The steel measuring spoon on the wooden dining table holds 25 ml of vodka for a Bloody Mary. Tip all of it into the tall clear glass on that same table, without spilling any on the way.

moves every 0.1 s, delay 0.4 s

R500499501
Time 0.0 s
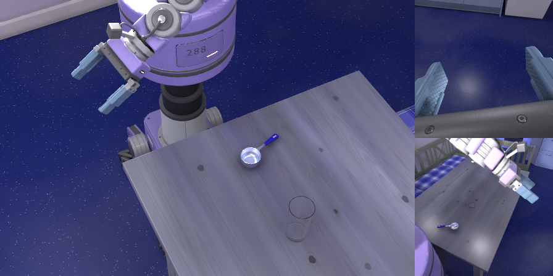C554 R433753466427551455440482578094e508684531

hold
R503501500500500499500
R509506499500499498500
R515512498500498497500
R522516497500498496500e504502497
R527521497501498494500e503501495
R533526497501497493500e506503494
R539530498501496493500e508505494
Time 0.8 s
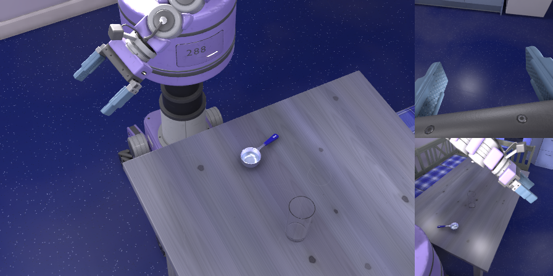C554 R436756465428552454439483577094e510685531

R544535500502496492500e510507493
R548537503503496491500e511508493
R551539507503496490500e513510494
R554542512504497490500e515512493
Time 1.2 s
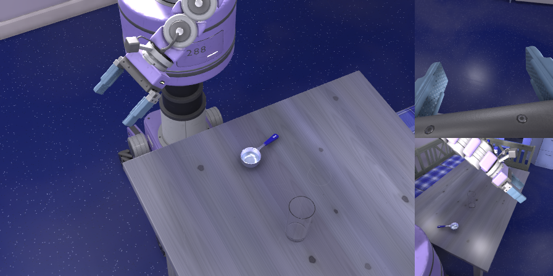C554 R449766463434558452434488575094e513687529

R555543516504497490500e516514493
R556544520505497490500e517515494
R555545526506497491500e519518495
R553544531506498491500e520520496
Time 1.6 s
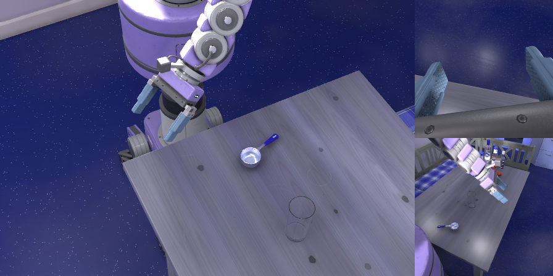C554 R471783464445568451429494570094e520692526

R550542534506498492500e521520498
R546542538506498492500e521523499
R542540540506499493500e521523501
R537537542506500494500e520523503
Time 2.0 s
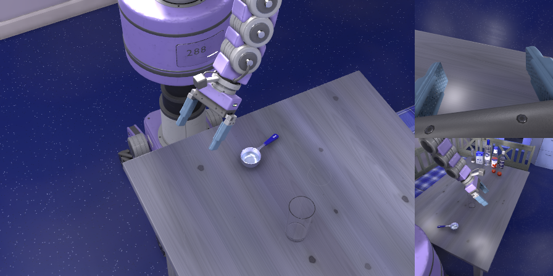C554 R496803473457578454426499567094e529700525

R533535543506500494500e519523505
R528531542506500495500e518522506
R523527539506500496500e517522505
R519525537505500496500e516520505
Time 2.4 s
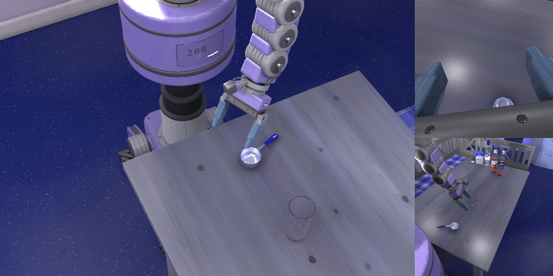C554 R516821489466585460425502566094e540710526

R515521533504501497500
R511517529504501498500
R507514524503501498500
R504510519502501498500e502510502
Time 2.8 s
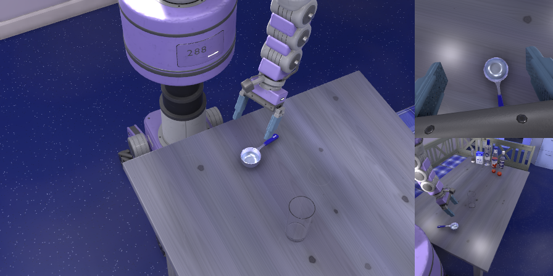C554 R528835506472590467425501566094e548720529

R503506514502500499500e499507499
R501503508
hold
hold
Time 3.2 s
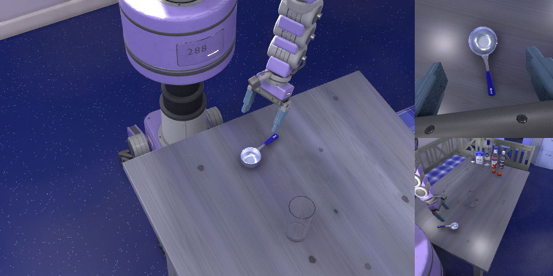C554 R534843518474592471426500567094e552726533

hold
hold
hold
hold
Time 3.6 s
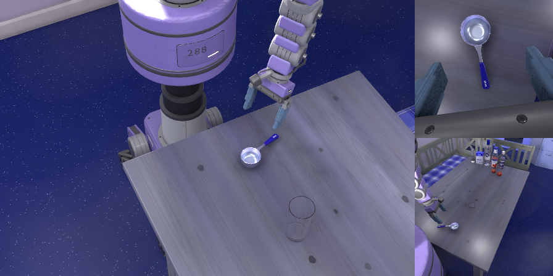C554 R535844521474593472426500567094e552727533

R498498501
hold
R498498501
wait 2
R500503501500500499492
R502508502500500499484
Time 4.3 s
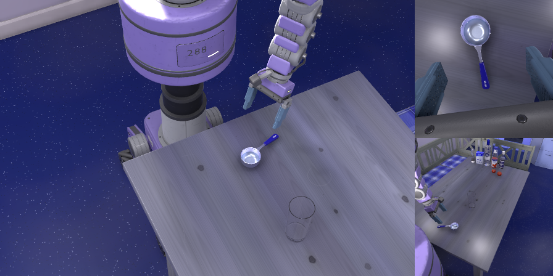C554 R534844521474593472426500567094e552726533

R505517503
R508525503500500500490
R509531504
R508534505500500500492
R507535503
